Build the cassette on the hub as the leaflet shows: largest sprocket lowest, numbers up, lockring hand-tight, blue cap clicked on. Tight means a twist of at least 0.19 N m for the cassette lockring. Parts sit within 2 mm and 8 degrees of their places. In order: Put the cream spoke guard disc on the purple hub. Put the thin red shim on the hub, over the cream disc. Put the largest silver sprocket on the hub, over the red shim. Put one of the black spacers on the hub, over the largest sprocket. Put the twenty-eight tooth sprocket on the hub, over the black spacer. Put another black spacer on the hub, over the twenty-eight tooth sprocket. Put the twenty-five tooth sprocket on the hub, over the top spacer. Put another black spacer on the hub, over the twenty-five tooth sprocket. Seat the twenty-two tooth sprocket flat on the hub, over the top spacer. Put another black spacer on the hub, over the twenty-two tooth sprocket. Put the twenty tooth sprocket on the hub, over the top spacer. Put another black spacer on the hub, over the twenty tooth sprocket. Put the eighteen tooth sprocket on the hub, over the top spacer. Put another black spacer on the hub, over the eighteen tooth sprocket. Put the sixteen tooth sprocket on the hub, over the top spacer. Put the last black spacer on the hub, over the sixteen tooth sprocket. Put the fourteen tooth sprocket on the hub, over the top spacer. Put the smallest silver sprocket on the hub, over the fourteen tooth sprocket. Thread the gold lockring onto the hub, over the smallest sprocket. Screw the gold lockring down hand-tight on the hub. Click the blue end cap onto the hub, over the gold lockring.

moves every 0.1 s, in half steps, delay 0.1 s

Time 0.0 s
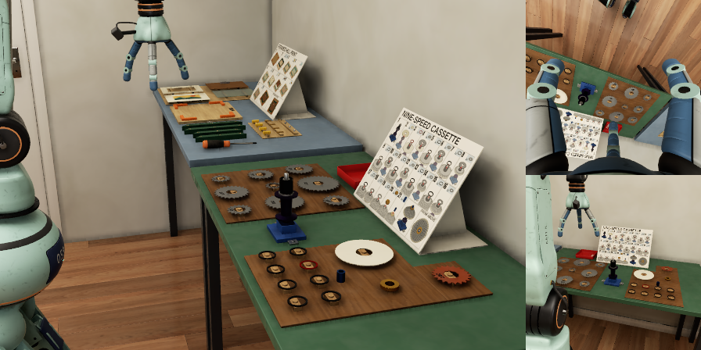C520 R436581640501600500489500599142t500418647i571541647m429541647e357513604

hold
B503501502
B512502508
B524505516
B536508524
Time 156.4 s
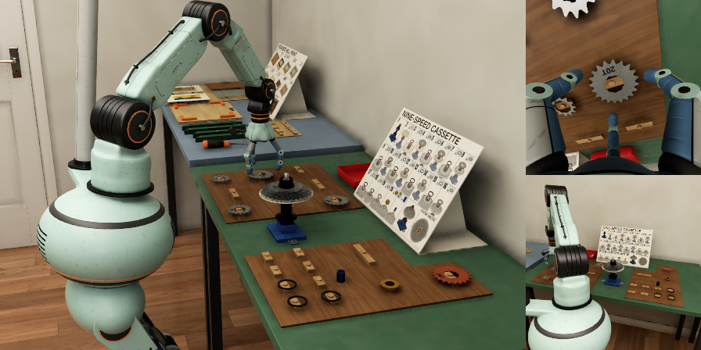C520 R499674750500600500558500582096t500444646i549528647m451528646e463553697

R502524501
R503530500
R501528498
R498516499
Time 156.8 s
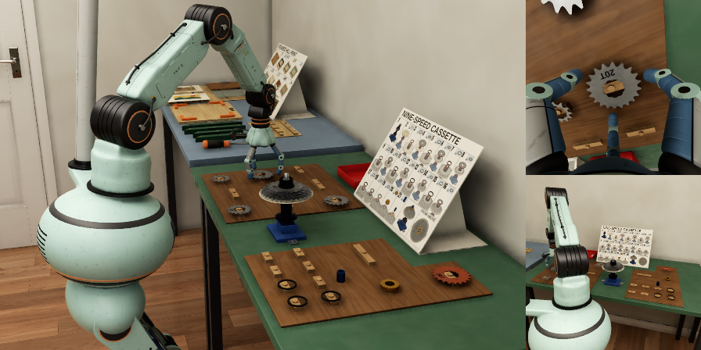C520 R499679750500600500558501582096t500444646i549528647m451528646e465557698

hold
hold
Rt500505500i496498500m505498500
hold
Rt500505500i496498500m505497500
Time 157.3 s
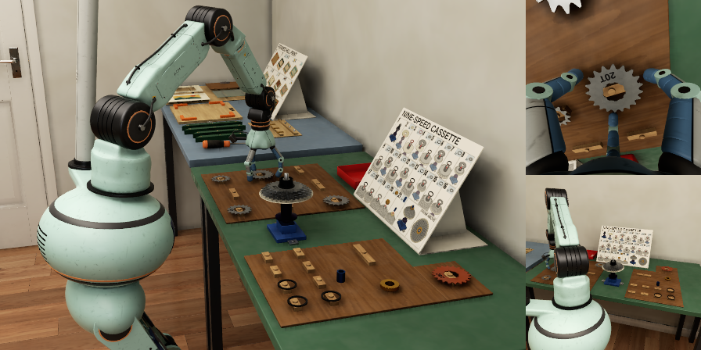C520 R499680750500600500558500582092t500446646i547527647m453527646e465557699

Rt500505500i496498500m504497500
Rt500505500i496498500m504497500
Rt500505500i496498500m504497500
Rt500505500i496498500m504498500
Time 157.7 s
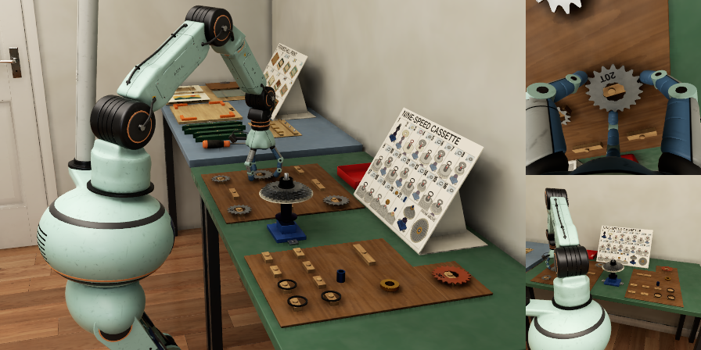C520 R499680750500600500558500582081t500452646i543525647m458524647e465557699

Rt500501500i498499500m502499500
Rt500503500i496498500m504498500
Rt500502500
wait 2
Rt500501500i498499500m502499500
Rt500501500i501500500m499500500
Rt500498500i502501500m498501500
Rt500496500i504502500m496502500
Rt500495500i504502500m496502500
Rt500496500i502501500m497502500
hold
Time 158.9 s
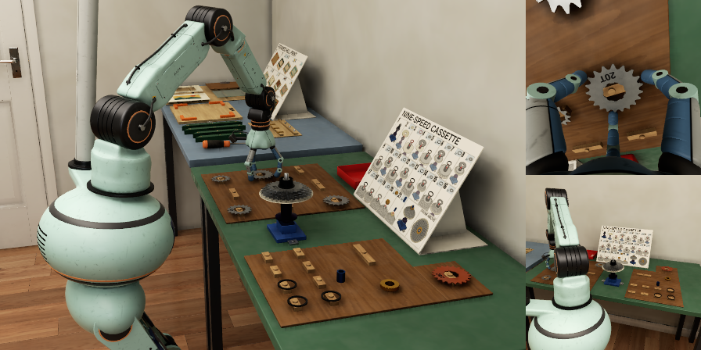C520 R499680750500600500558500582090t500448647i546526647m454526647e465557699

hold
R500502500
hold
R502502501t500505500i496498500m504498500
hold
Rt500505500i496498500m504498500
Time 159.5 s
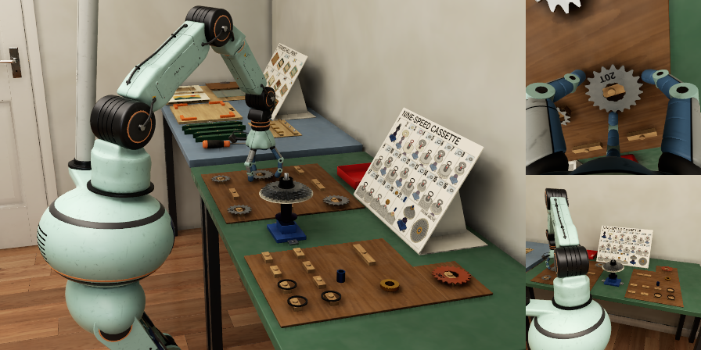C520 R499680750500600500558500582089t500448647i546526647m454526647e465557699

Rt500505500i496498500m504498500
Rt500505500i496498500m504497500
Rt500499500i500500499m504497500
Rt500503499i496497499
hold
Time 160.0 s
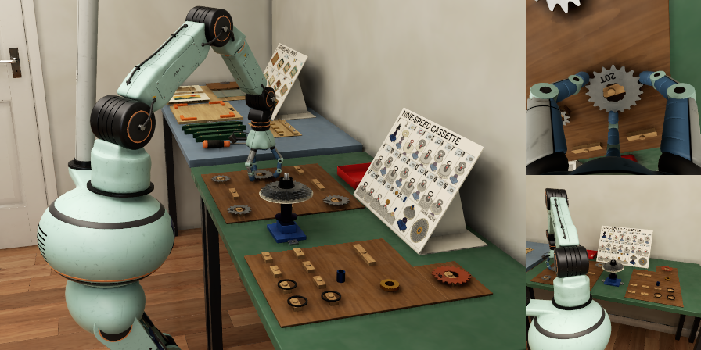C520 R499680750500600500558500582080t500452647i543525647m459524647e465557699

Rm503499500
Rm503499499
Rt500503500
hold
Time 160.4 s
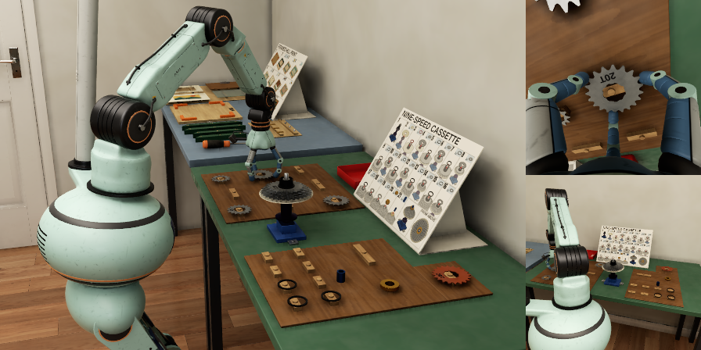C520 R499680750500600500558500582080t500453646i542524646m459524647e465557699

hold
R500484500
R500464497
R500442490
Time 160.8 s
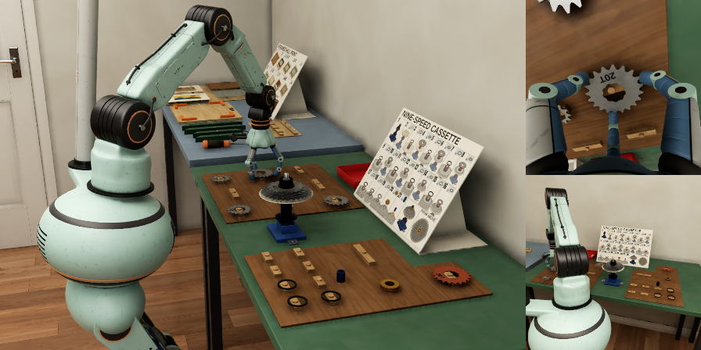C520 R499677750500600500558500582080t500453646i542524646m459524646e464555698

R503430477
R509436443
R515450413500498500500
R518460397
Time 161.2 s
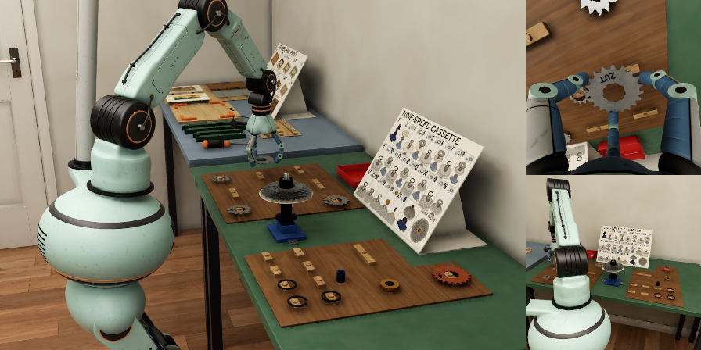C520 R501664738500600500557500582080t500453646i542524646m459524646e462543687

R519462395
R517464394
R517464394
R519464395
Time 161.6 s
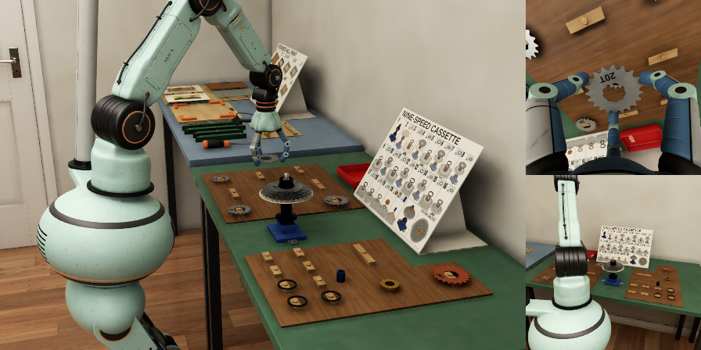C520 R504656715500600501557499582080t500453646i542524646m459524646e460532673

R518464397
R518462397
R517462394500500500500
R517464394
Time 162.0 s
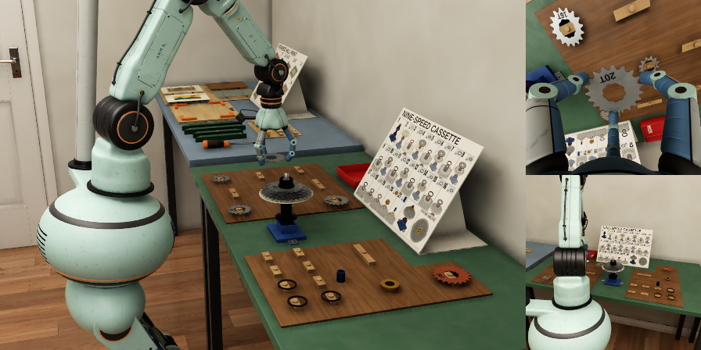C520 R508648692500600501557499582080t500453646i542524646m459524646e455525659

R518464397
R519464395
R519464395497498500500
R517466394
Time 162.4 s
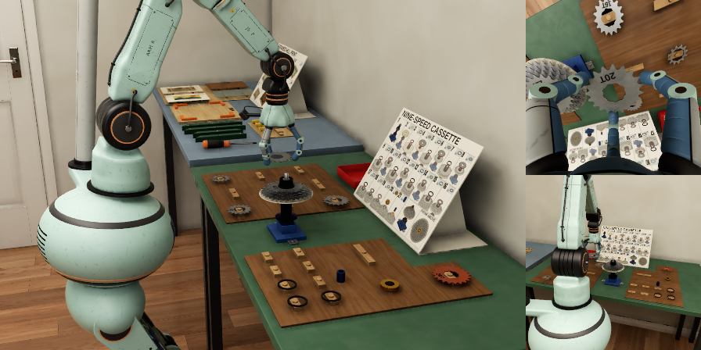C520 R512640670500600501556499583080t500453646i542524646m459524646e450520649

R516470396497500498500
R515482397494500488500
R513496406491500480500
R509516431491500483500
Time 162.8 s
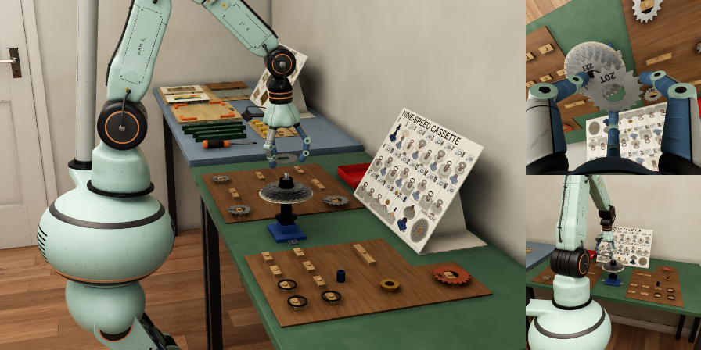C520 R515636647508600498556497583080t500453646i542524646m459524646e444518643

R504532462495500491500i496498500m503497500
R504540482497500495500
R502538494
R500522500
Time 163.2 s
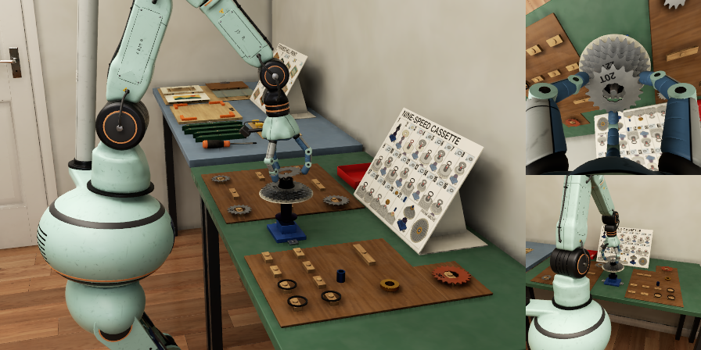C520 R516644642513599496556496583080t500453647i542525646m458523646e448519643

hold
hold
hold
R500502500
R500504500499498502500
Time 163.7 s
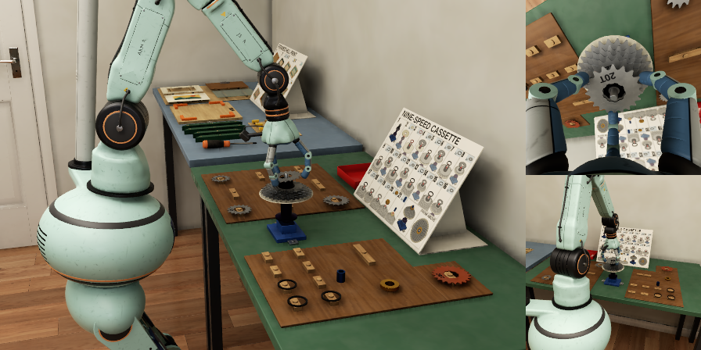C520 R515644642513599496556496583080t500453647i542525646m458523646e448519643

R500504500499496502500
R502504501499494502500
R503502500500502500500
R503500500501508498500
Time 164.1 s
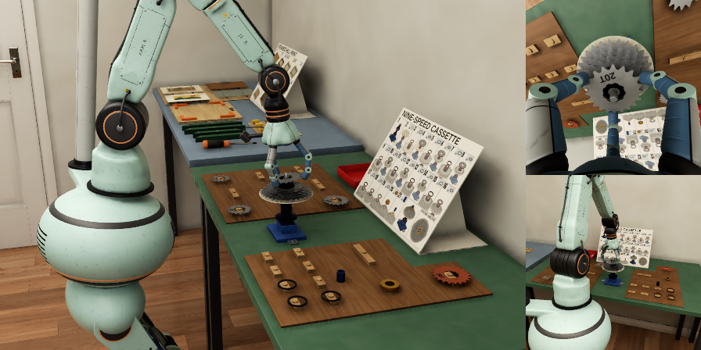C520 R516645642512599495554498584080t500453647i542525646m458523646e450520643

R501500498
R501500498500498503500
R503502500501496508500
R504502498503498515500i496497500m503499500
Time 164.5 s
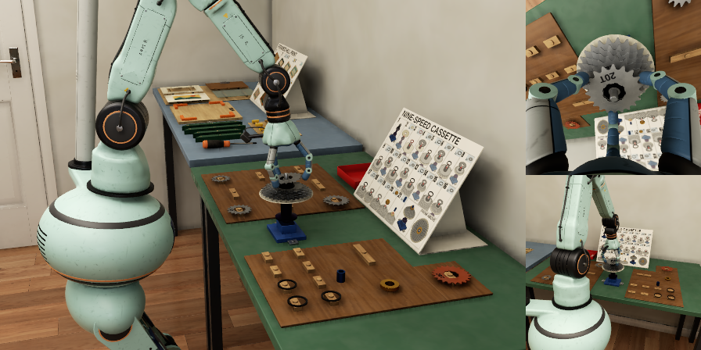C520 R516646642511599496555498583080t500453647i542525646m459523646e451520643

R504502498505500517500
R503502500505500517500
hold
R500500500500500503500
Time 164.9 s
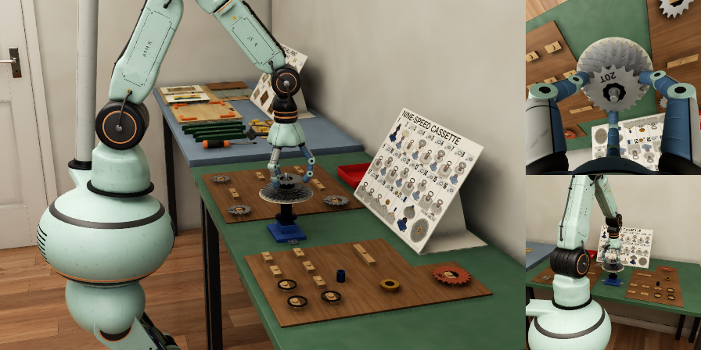C520 R516646642499600499555502583080t500453647i542524647m459524647e456522642

R500500500
hold
hold
R500510500
R500518500t500502500i497498500m502499500
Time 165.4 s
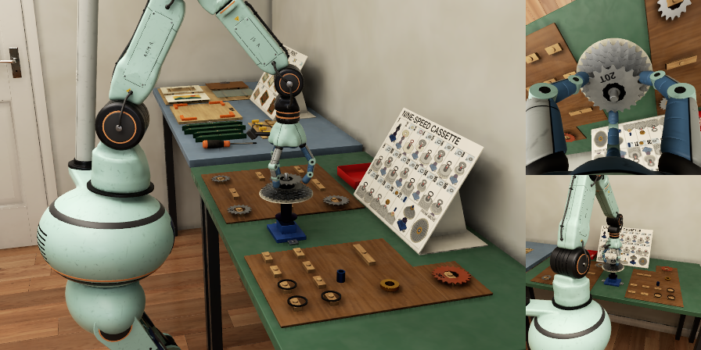C520 R516646642499600499555502583080t500453647i542524647m459524647e456523642

R500514500t500501500i499499500m501500500
Rt500499500i501501500m499501500
Rt500497500i503502500m497502500
Rt500495500i505503500m495503500
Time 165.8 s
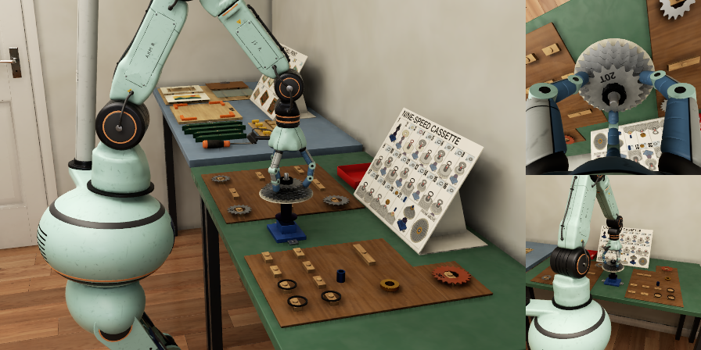C520 R516649642499600499555502583081t500452647i543525647m458525647e458523643

Rt500492500i506503500m494503500
Rt500494500i503502500
Rt500497500
hold
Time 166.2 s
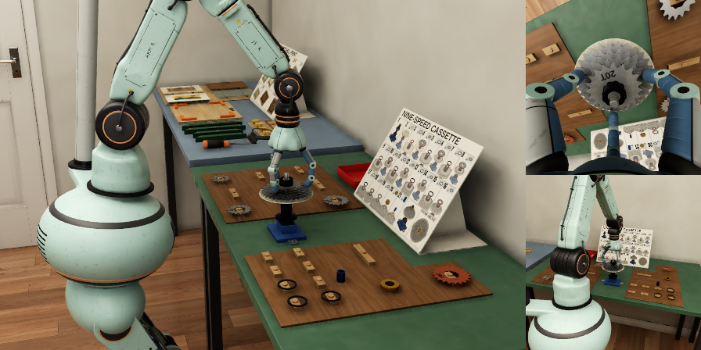C520 R516649642499600499555502583094t500445647i548528647m452528647e457523643

hold
R500482500503500500500
R501462498504500498500t500506500i495497500m505497500
R500444487t500512500i490494500m510494500
R499436469500502500500t500512500i490494500m510494500
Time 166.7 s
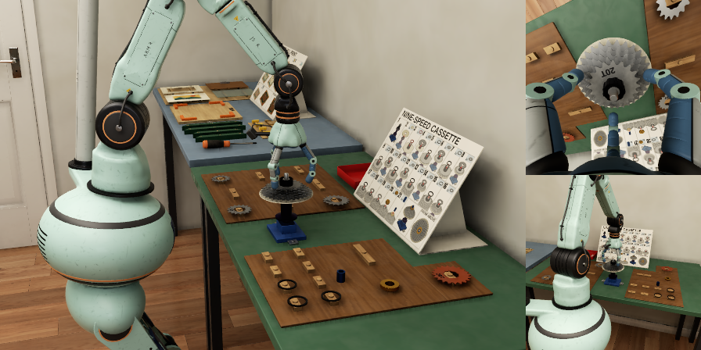C520 R516643642500600500555500583090t500447647i546527647m454527647e452521642

R498460438500504500500t500511500i490494500m510494500
R498494409500506500500t500511500i490494500m510494500
R498520399t500503499i496497499m504497499
R500536400t500504500i496498500m504498500
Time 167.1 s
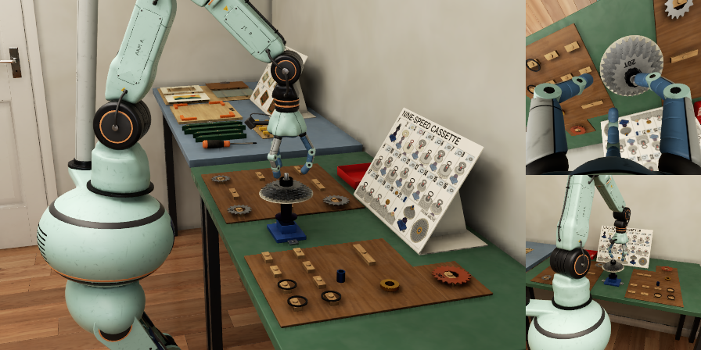C520 R516637627500600501558499582062t500462647i534520647m466520647e451520637

R498546402497502500500t500502499i497498499m503499499
R497548403t500504499i496498499m504498499
R497550403498502499500t500501500i498499500m502499500
R499550405t500502500i497498500m503498500
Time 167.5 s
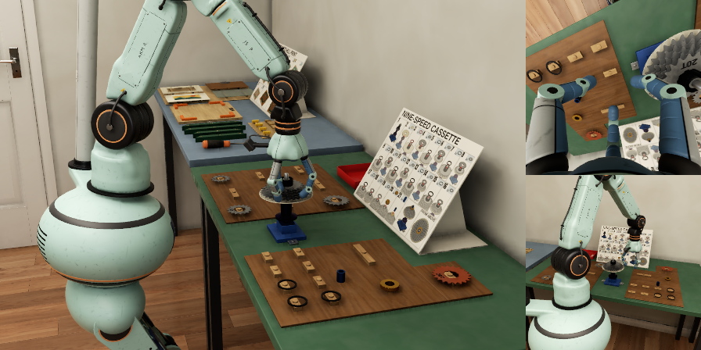C520 R515646605500600501559499581054t500465646i530518646m470518646e459524628

R499550405t500500501i499499500m501499500
R499550405497502500500t500502500i497498500m503498500
R497550403t500500501i501501501m499500501
R499550408498502499500
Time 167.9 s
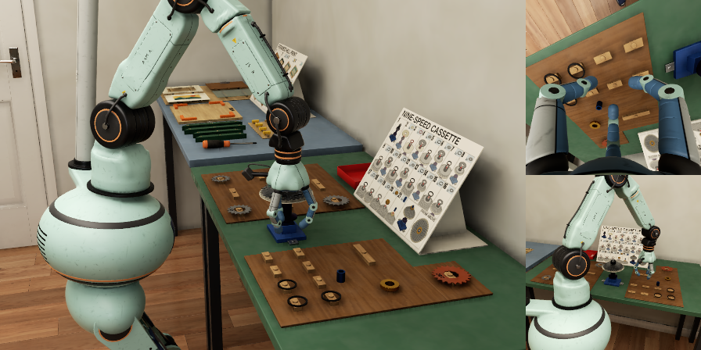C520 R515657585500600501560500580050t500466646i529516646m472516646e468532616

R499554415
R499554430m499501500
R499550456
R501542480
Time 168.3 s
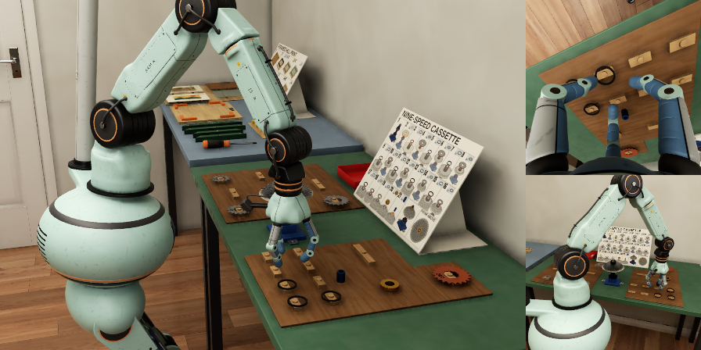C520 R514668568500600501560499580053t500466647i530517647m470517647e474541604

R500524497
hold
R500500500
hold
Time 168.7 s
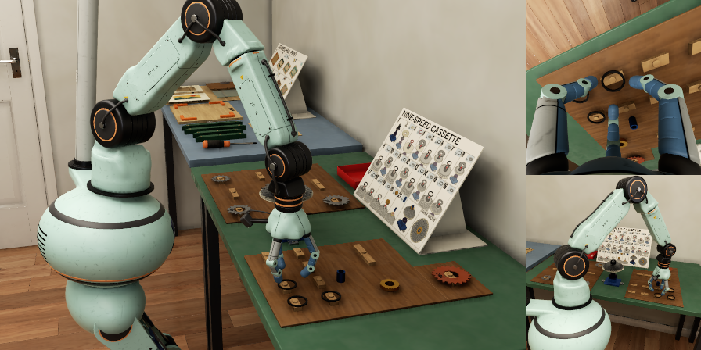C520 R514673566500600500560500580053t500466647i530517647m470517647e475542603

R500502500500502500500
R497508500500506500500
R497514500500508500500
R498520499500510500500
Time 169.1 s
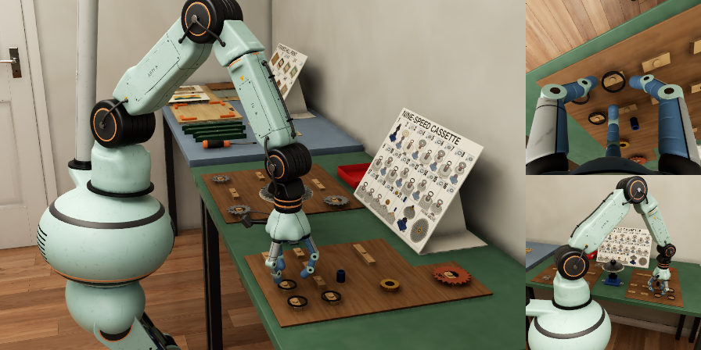C520 R514674566500600500563500578053t500466647i530517647m470517647e476543602

R500524500499512502500
R500526500
R500524500500504500500
R500514500
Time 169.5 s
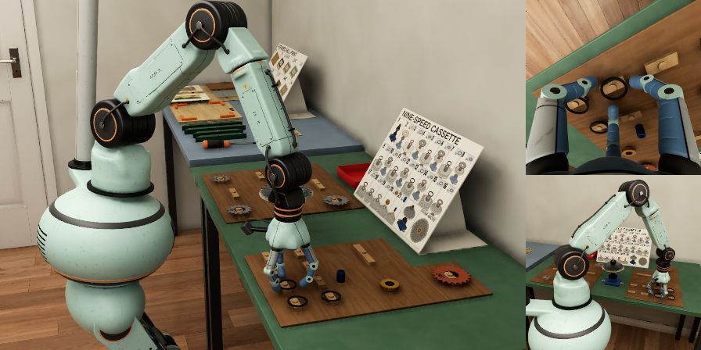C520 R514679566500600500568500574053t500466647i530517647m470517647e478546601

hold
hold
Rt500506500i495497500m505497500
hold
Rt500506500i495497500
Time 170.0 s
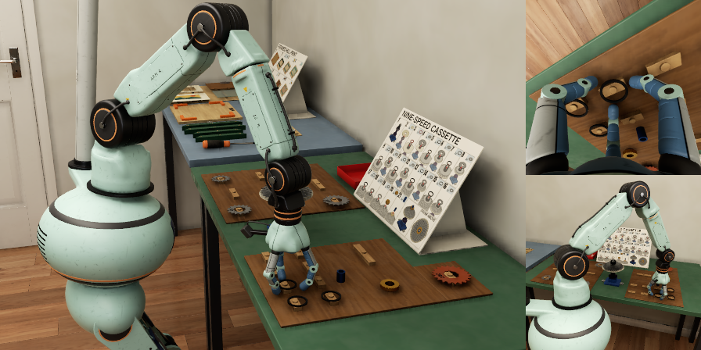C520 R514680566500600500568500574049t500468647i528516647m472516647e478547601

Rt500506500i495497500m505497500
Rt500506500i499499500m505497500
Rt500506500
Rt500503499i495497498m503498499
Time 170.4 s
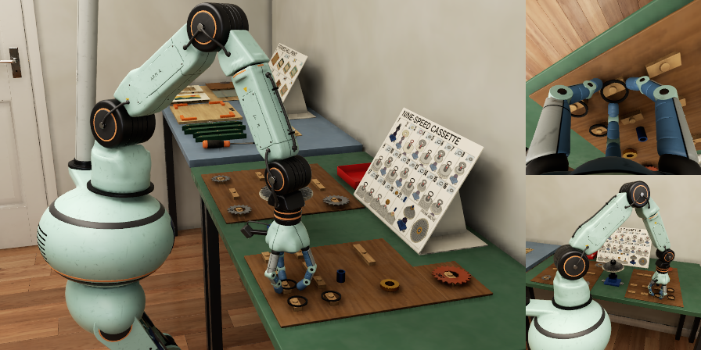C520 R514680566500600500568500574039t500474647i526515648m476514647e478547601

Rt500503498i492495497m504497498
hold
Ri494496498m505497498
Ri494497498m505498498
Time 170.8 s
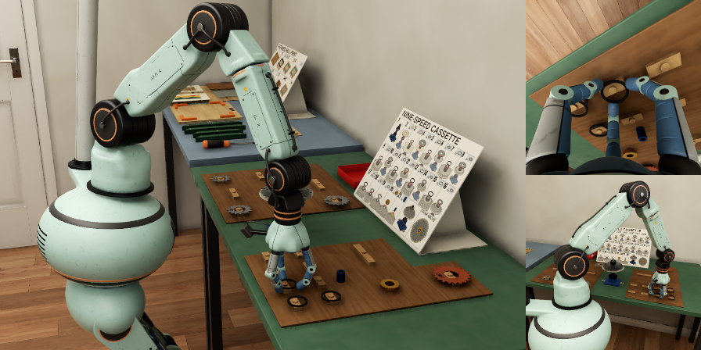C520 R514680566500600500568500574038t500475647i525514647m476514647e478547601

hold
hold
R500486500500498500500
R500468500
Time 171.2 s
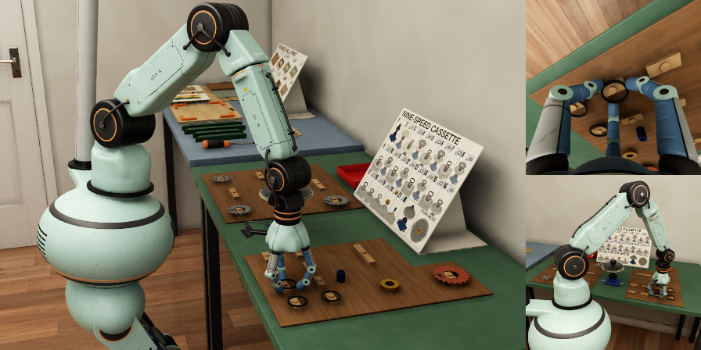C520 R514680566500600500568500574038t500475647i525514647m476514647e478546601

R501446506500498500500
R500432516500494500500
R502432545500492500500
R502440575502490501500
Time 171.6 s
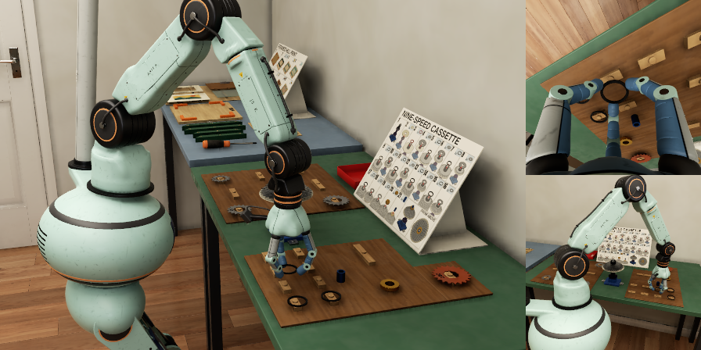C520 R514667569500600500565500576038t500475647i524514647m476514647e472537608

R502446591502490501500
R502450594500490500500
R501450595502490501500
R501450595502490501500
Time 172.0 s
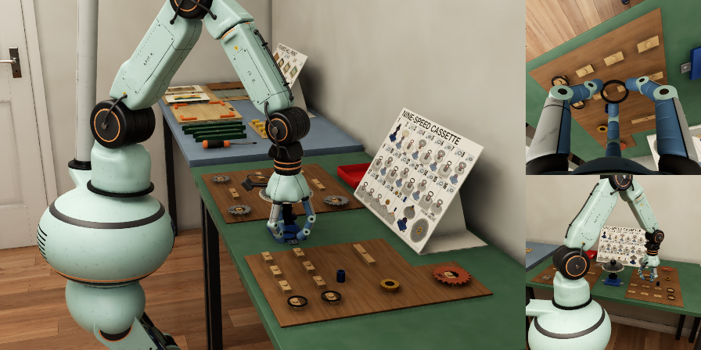C520 R515656589500600499559500581038t500475647i524514647m476514647e464528622

R502450594502490501500
R504450592502490501500
R502452594502490501500
R503452597503490500500
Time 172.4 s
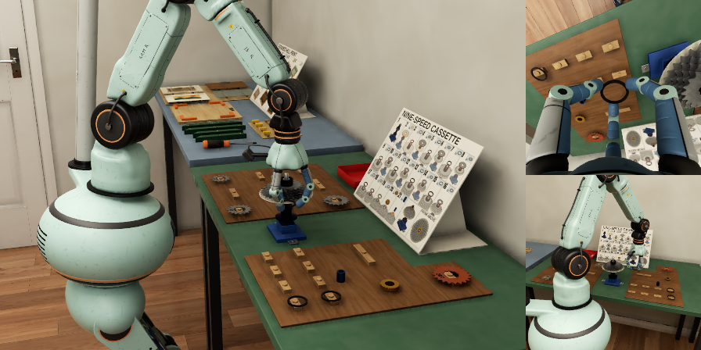C520 R515645609500600499553501585038t500475647i524514647m476514647e455522633

R503456597502490497500
R500462597502490494500
R497478594502490484500
R494494585503490477500
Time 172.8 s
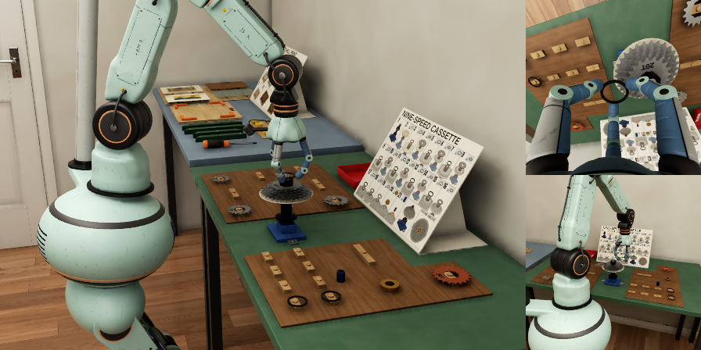C520 R515636630504600499546499589038t500475647i524514647m476514647e445518640

R494514559504492482500
R497530533503496490500
R502538514
R502534504
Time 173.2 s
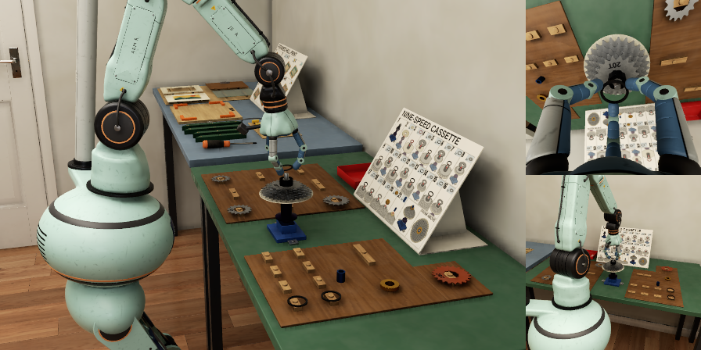C520 R515640641515599501542493591038t500475647i524514647m476514647e444518642

R500520500
hold
hold
R500500500
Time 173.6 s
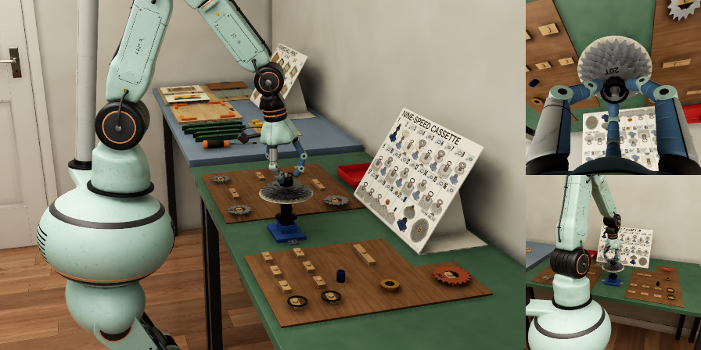C520 R515644642515599502542492591038t500475647i524514647m476514647e446518642

R500502500
R500506503
R500508503
R502508501
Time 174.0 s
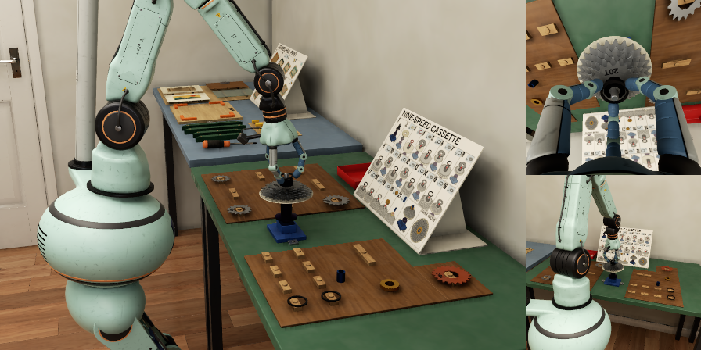C520 R515645642515599502542492591038t500475647i524514647m476514647e447519642

hold
R503502500
R504502501
R504502501
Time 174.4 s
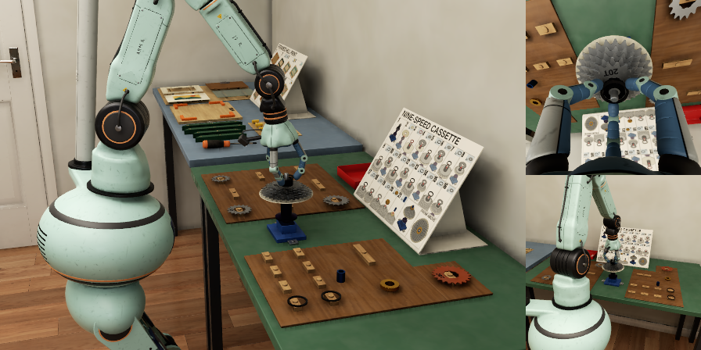C520 R516645642515599502542492591038t500475647i524514647m476514647e448519642

R504502501
R504500501499500507500
R504500501499500514500
R504502501498500519500
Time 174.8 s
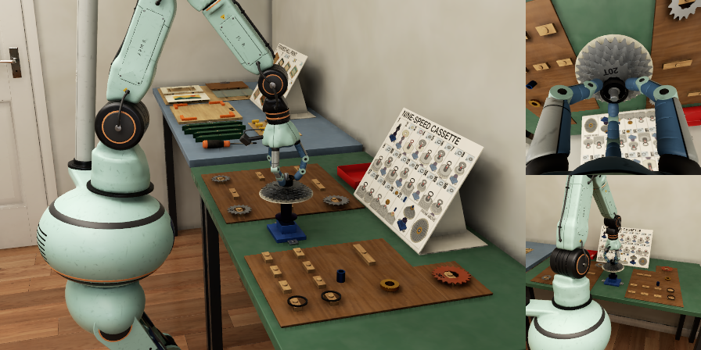C520 R516646642510599501542495591038t500474647i525514647m477513646e451520642

R504502501497500520500
R503502500499500514500
hold
R500500500
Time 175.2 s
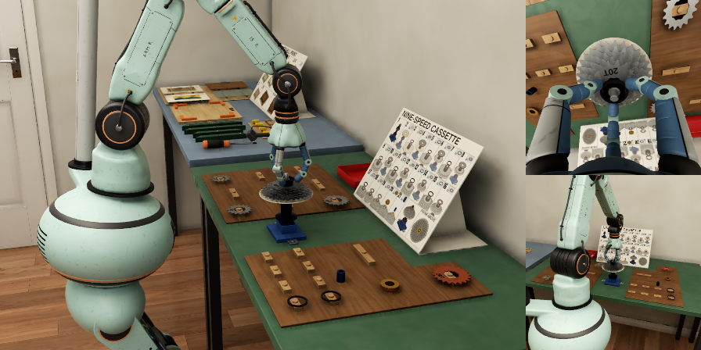C520 R516646642500600500543500591038t500474647i525514647m477513646e455522642

hold
hold
R500506500
R500510500t500503499i496498499m503499499
R500508500t500501500i499499500m501500500
